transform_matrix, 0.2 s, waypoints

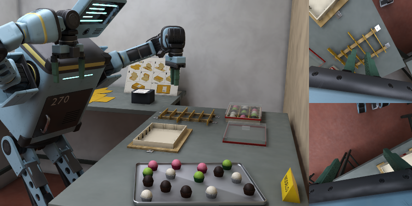R 319 -175 245, 0 0 -100, 0 100 0, 110. L 458 322 178, 0 0 -100, -87 49 0, 22. Base. Camera 1393 -1108 458, -58 79 -22, 81 59 1
right matrix: -1.000 0.000 0.000 0.319 0.000 1.000 0.000 -0.175 0.000 0.000 -1.000 0.245; gripper: 0.110
left matrix: -0.486 -0.874 -0.002 0.458 -0.874 0.486 -0.003 0.322 0.004 0.000 -1.000 0.178; gripper: 0.022
base: 0.000 0.000 0.000

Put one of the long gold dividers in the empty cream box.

left matrix: -0.343 -0.939 -0.001 0.460 -0.939 0.343 -0.003 0.336 0.004 0.000 -1.000 0.160
